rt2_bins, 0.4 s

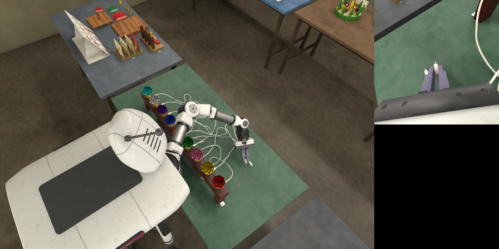R 739 -63 858, -30 -64 -71, -90 44 -2, 10. Base. Camera 65 -448 2248, 32 47 -82, 81 -58 -2

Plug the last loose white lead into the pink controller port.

0 105 149 172 128 125 73 255 128 128 128
